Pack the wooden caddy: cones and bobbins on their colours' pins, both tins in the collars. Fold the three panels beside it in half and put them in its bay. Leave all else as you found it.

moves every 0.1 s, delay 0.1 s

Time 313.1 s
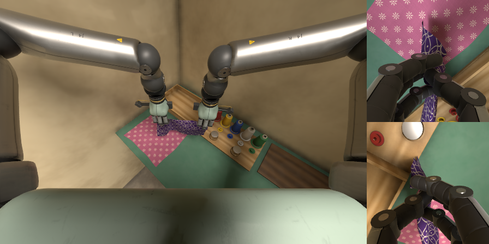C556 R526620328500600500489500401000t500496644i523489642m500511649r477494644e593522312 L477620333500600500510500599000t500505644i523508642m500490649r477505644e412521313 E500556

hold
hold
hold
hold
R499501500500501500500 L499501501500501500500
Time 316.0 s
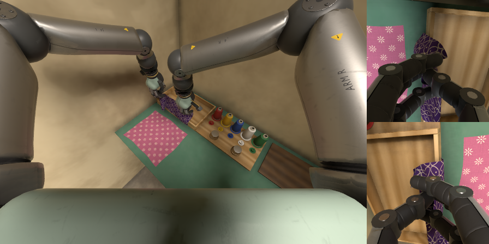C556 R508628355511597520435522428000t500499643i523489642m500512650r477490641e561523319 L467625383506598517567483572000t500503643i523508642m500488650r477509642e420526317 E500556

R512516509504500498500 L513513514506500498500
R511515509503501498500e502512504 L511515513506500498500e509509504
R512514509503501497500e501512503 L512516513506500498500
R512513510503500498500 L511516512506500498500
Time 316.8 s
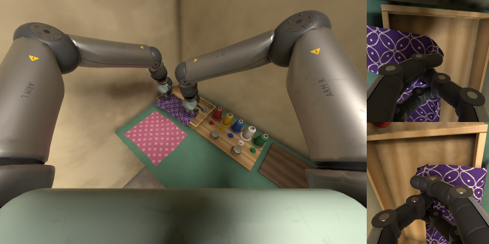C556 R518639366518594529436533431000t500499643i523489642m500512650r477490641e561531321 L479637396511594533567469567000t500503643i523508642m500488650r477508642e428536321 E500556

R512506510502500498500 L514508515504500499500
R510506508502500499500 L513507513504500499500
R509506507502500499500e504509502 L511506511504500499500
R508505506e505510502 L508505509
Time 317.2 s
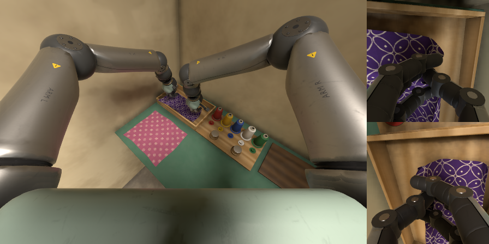C556 R522641371520592533436537433000t500499643i523489642m500512650r477490641e563533321 L485641403513592538567464565000t500502643i523508642m500488650r477508642e434541322 E500556

R506504504501500499500e506508501 L507504508502500499500
R504502502 L505503505
R503502500 L503502502
R502501499 L501501501501499500500
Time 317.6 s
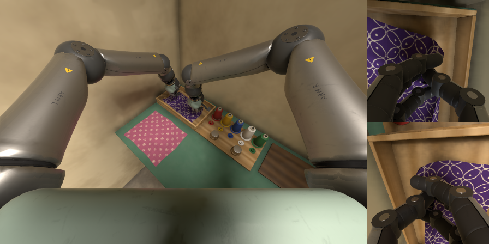C556 R525643374521592534437539433000t500499643i523489642m500512650r477490641e564536322 L488643406514590540567461563000t500502643i523508642m500488650r477508642e438544323 E500556

R502501499
hold
hold
R501501499 L500500500
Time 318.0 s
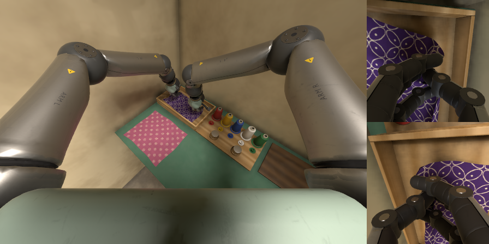C556 R525643374521592534437539433000t500499643i523489642m500512650r477490641e565536322 L488643407514590541567461563000t500502643i523508642m500488650r477508642e438545323 E500556

R502502500501500499500 L501501501
R504503501 L503502503501500500500
R506504503501500499500 L504504504
R507505505 L505505505502500499500
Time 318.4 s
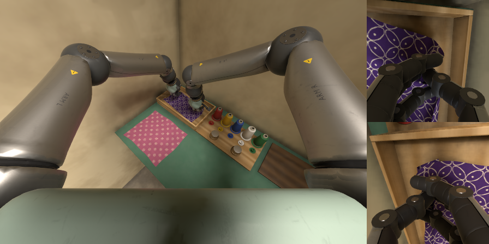C556 R526644376522591535437541434000t500499643i523489642m500512650r477490641e564537322 L490644408514590542567460563000t500502643i523508642m500488650r477508642e440546323 E500556

R507506505501500499500 L506506506502500499500
R507507506502500499500 L507506507502500499500
R507508506502500499500e504511501 L507507507502500499500
R508509506e507514501 L507508507
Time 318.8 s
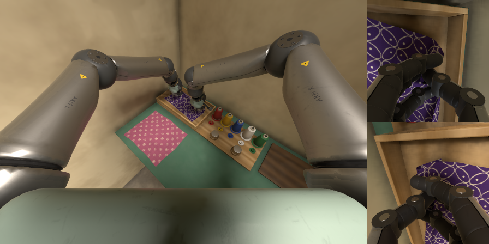C556 R529646379523590537437543435000t500499643i523489642m500512650r477490641e565539322 L492646411515589544566458562000t500502643i523508642m500488650r477508642e443549323 E500556

R508509505e506513501 L507509506501500500500
R507509504 L505509506
R505510503 L504510504e511518498
R504509503 L503508503
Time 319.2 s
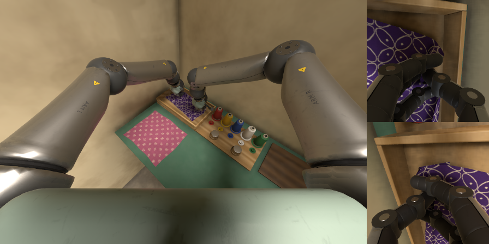C556 R532650382523590538437543435000t500499643i523489642m500512650r477490641e567544323 L495650414515588545567457561000t500502643i523508642m500488650r477508642e448554323 E500556

R504508502 L502508502
R503506501 L502505502
R502504500 L501503501
hold
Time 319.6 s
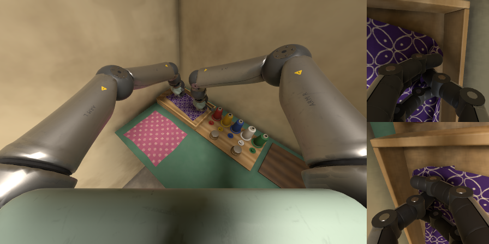C556 R533653383523590538437543435000t500499643i523489642m500512650r477490641e567546323 L496653416515588545566457561000t500502643i523508642m500488650r477508642e452559322 E500556

R500501498
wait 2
R500499498 L500499499
R500497499 L500497499
R501495499 L500495500
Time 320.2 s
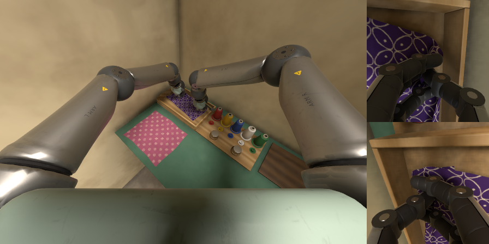C556 R533653383523590538438543435000t500499643i523489642m500512650r477490641e567546323 L496653416515588545567457561000t500502643i523508642m500488650r477508642e452559322 E500556

R501493499 L500492500
R500490499 L500489499
R500487499 L499487499
R500485499 L500486499
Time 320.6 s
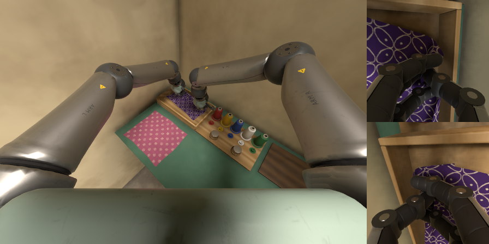C556 R533650383523590538438543435000t500499643i523489642m500512650r477490641e568544323 L497650416515588545566457561000t500502643i523508642m500488650r477508642e451557322 E500556

R500485499 L500484499
R501484499 L501483500
R501483500 L500483500
R501483500 L501483500
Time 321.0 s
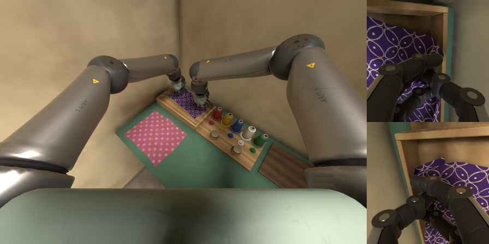C556 R533643383523590538438543435000t500499643i523489642m500512650r477490641e569540322 L497643416515588545566457561000t500502643i523508642m500488650r477508642e450552323 E500556

R501484500 L501484500
R502484500 L502483501
R502484501 L502484501
R502484502 L502484501
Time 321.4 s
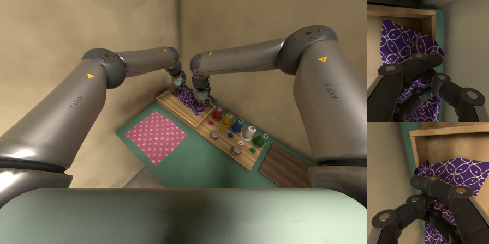C556 R534636384523590538438543435000t500499643i523489642m500512650r477490641e571536321 L498635417515588545566457561000t500502643i523508642m500488650r477508642e450548323 E500556

R503484502e500488498 L502484502
R503485502 L502485502
R502487501 L502487501
R502490500 L502490500
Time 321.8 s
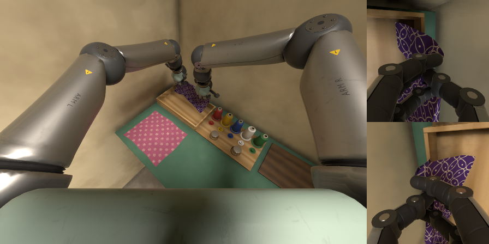C556 R535629385523590538438543435000t500499643i523489642m500512650r477490641e572531320 L499629418515588545566457561000t500502643i523508642m500488650r477508642e451544323 E500556

R502492501 L501492501
R501495500 L500494500
R500497500 L500497499
R500498499 L500499499
